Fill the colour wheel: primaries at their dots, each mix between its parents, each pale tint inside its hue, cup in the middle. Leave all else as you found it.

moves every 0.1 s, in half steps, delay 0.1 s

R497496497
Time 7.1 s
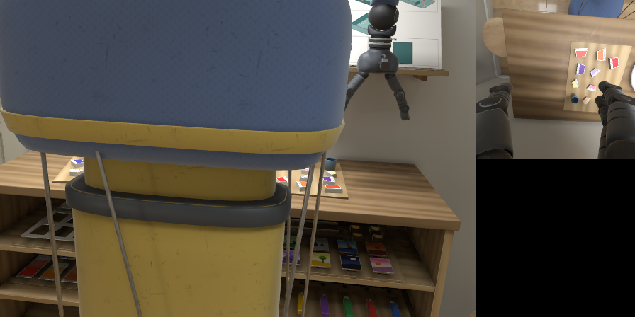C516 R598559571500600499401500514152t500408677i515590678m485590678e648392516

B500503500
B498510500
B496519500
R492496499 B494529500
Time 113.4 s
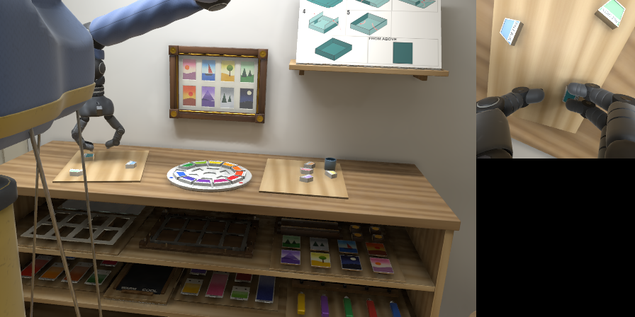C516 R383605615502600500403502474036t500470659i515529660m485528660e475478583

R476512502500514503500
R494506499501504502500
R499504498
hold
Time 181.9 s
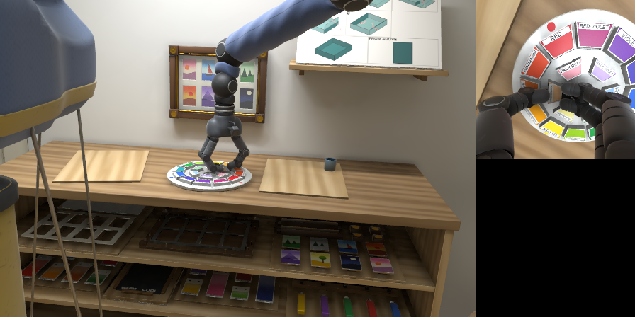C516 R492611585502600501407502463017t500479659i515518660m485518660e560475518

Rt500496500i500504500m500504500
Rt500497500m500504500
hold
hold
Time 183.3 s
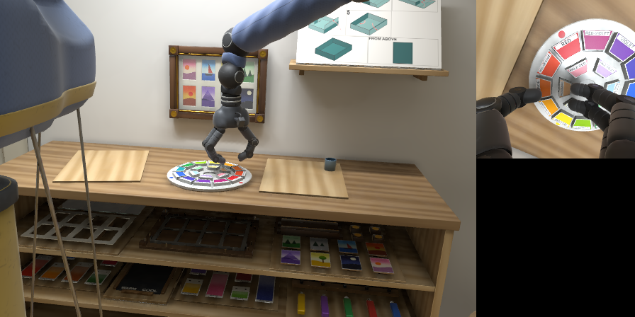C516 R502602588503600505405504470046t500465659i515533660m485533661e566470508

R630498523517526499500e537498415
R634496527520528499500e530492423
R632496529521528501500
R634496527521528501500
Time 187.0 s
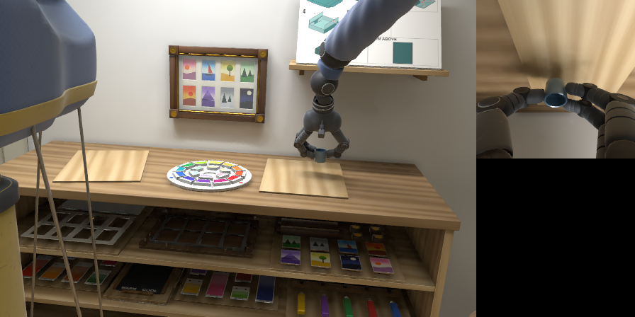C516 R560598584511591540403500525029t500472658i515525660m485523660e580466458

R370500392
R375500414
R376500431
R379500447e498508517
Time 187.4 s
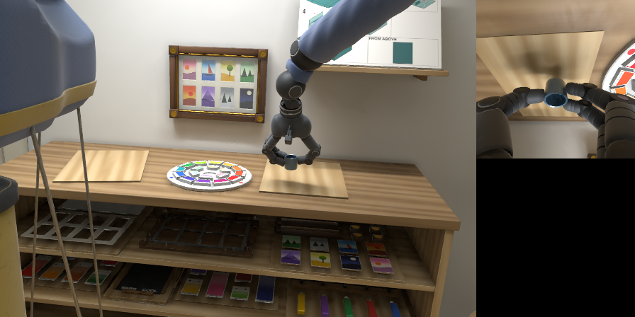C516 R535598565511591540403500525029t500472658i515525660m485523660e580466450

R381498466e499510540
R385496486e495514563
R388498502
R391498522
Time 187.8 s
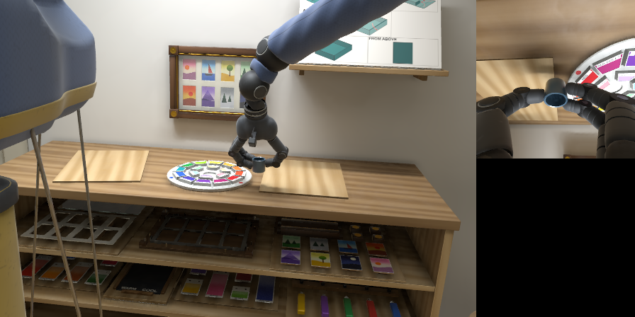C516 R511598561510591540403500525029t500472658i515525660m485523660e579469463

R394500538
R398500558
R402506570e458530641
R418512573e456524626
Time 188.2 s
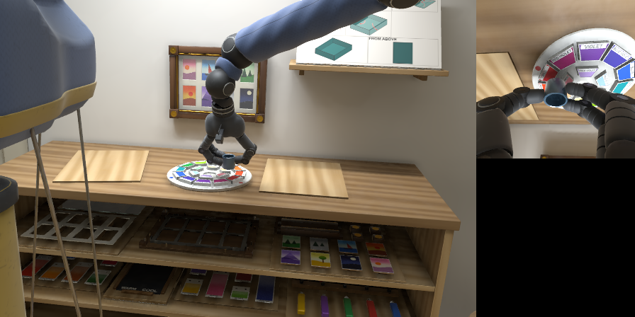C516 R491599572510591539403500525029t500472658i515525660m485523660e572476491

R437516562e461520597
R462518539
R483516514
R496510501
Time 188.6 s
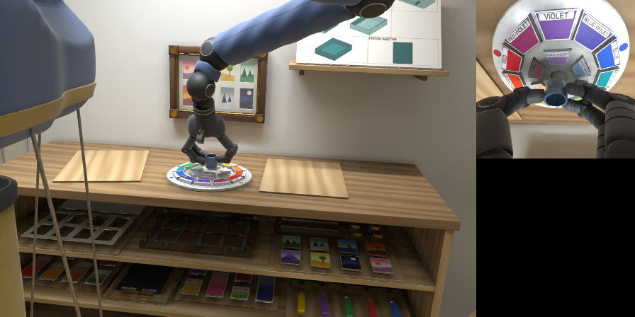C516 R482604581510591539403500525029t500472658i515525660m485523660e566480506

R497504497
R497500500
hold
hold
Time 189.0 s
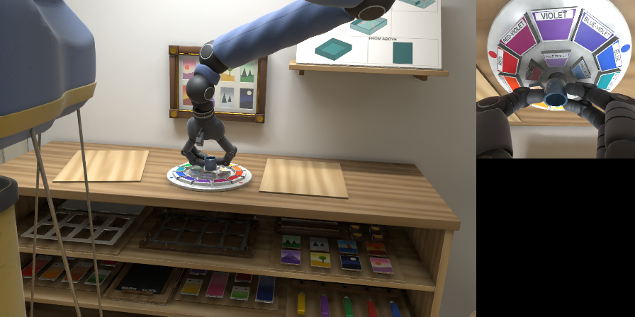C516 R482605582510591539403500525029t500472658i515525660m485523660e566480506

hold
hold
R494498499495500504500
R493500501491500508500
R493504501492500506500
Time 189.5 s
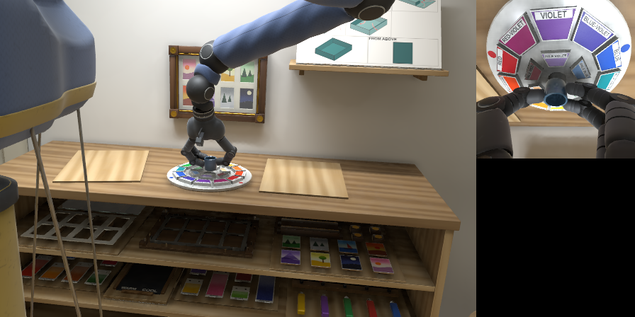C516 R481605582508592537403499525029t500472658i515525660m485523660e566480506

R494506499
R496510498
R499510498
R499508498
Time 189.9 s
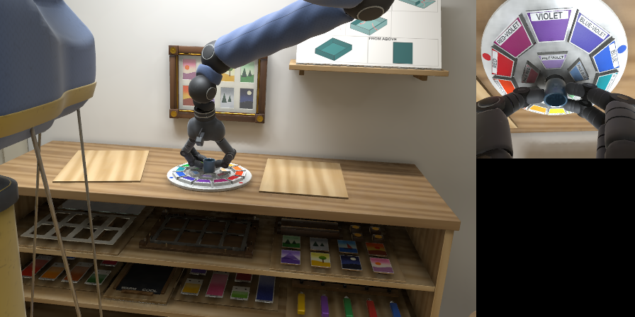C516 R481607582507594535403498525029t500472658i515525660m485523660e566481506

R499506498t500504499i500495497m500497499
Rt500501500i500498499m500499500
Rt500499500i500501500m500501500
Rt500498500i500502500m500502500
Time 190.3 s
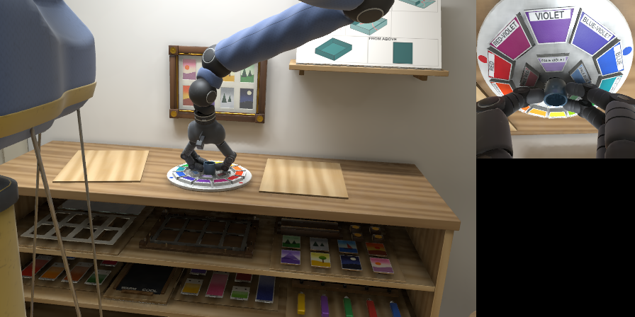C516 R481609582507593535403497525030t500471659i515525660m485523660e565482506

Rt500497500i500504500m500503500
Rt500496500i500505500m500504500
Rm500504500
Rt500499500m500504500
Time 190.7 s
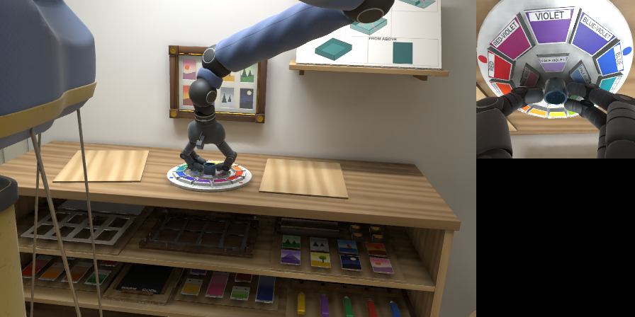C516 R481609582507593535403497525038t500468658i515529660m485527661e565482506

Rt500501500
hold
hold
hold
R496490498
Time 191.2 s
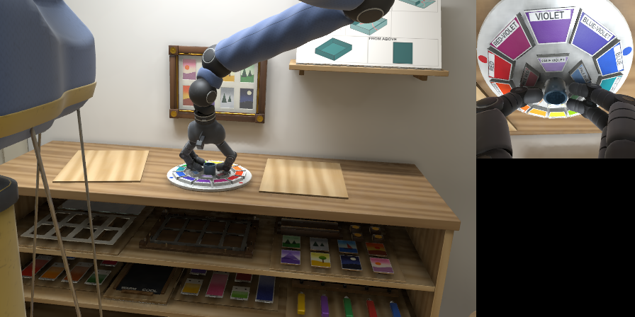C516 R481609582507593535403497525040t500468658i515531660m485530661e565482506

R496476498t500497500i500503499m500504499
R497446500t500493506i500512511m500512511e503472497
R499416498t500485516i500514516m500515516e506456495
R496388493496500501500t500476517i500522515m500522515e509440495
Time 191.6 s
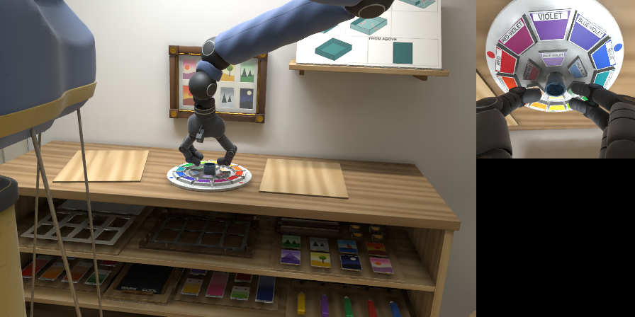C516 R481599582507593535403497525059t500460666i515542670m485542671e566476506

R494376484490500500500t500474510i500523507m500523507
R492380465477500503500i500518503m500518503
R490398446465500505500e500438510
R489430436458502506500t500496500m500504500
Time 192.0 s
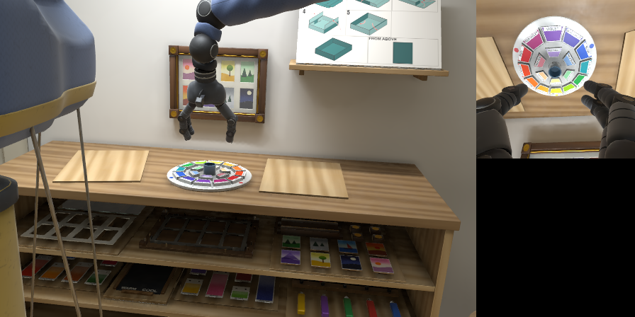C516 R480576575503597522403498525107t500435676i515564678m485565678e568464506

R489460439458500506500t500498500
R492484455468500505500
R494494474481500502500
R497498487
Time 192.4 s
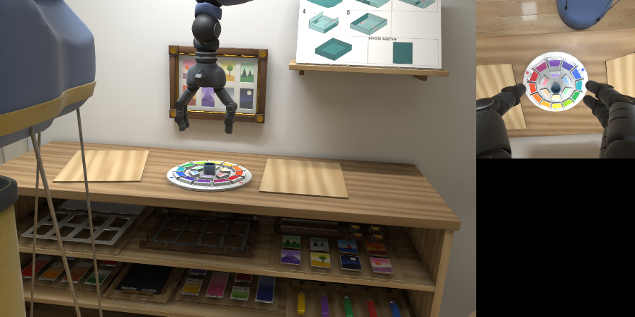C516 R479571565500600502403500525110t500433676i515565678m485566678e567460509

hold
hold
hold
hold
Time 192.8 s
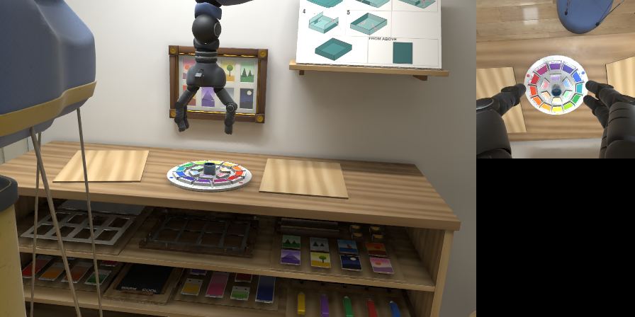C516 R479571565500600500403500525110t500433676i515565678m485566678e566460510

hold
hold
hold
hold
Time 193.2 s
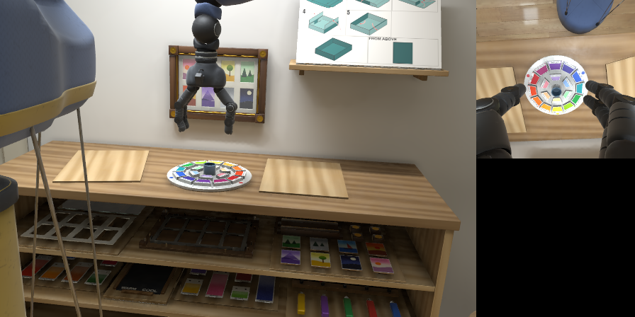C516 R479571565500600500403500525110t500433676i515565678m485566678e566460510

done
